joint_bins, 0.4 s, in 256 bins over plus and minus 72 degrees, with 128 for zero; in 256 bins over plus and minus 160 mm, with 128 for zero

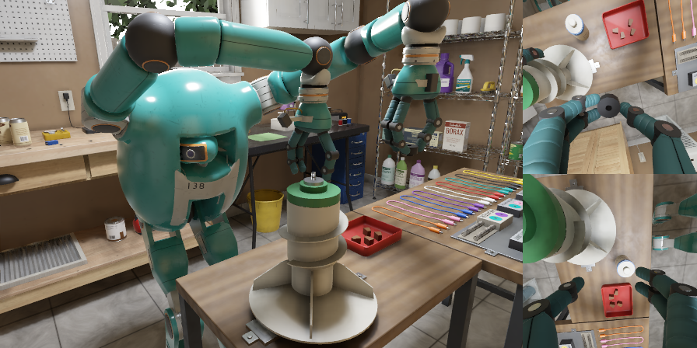R joints 139 28 -90 82 -64 83 80, 456 94 245, -1 0 -100, -100 0 1, 71, tips 0 -45 146, 12 44 146, -12 44 146. L joints 136 58 -97 65 -65 95 108, 609 207 311, -1 0 -100, 30 96 -1, 25, tips 0 21 146, 12 -21 146, -12 -19 147. Torso joints 387. Base. Camera 993 -393 459, -80 53 -29, 56 83 -3

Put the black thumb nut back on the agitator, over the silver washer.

119 115 121 135 117 112 144 145 128 128 128 128 128 128 128 128 128 133 117 128 136 132 124 172 19 128 128 128 128 128 128 128 128 128 128 128 128 128
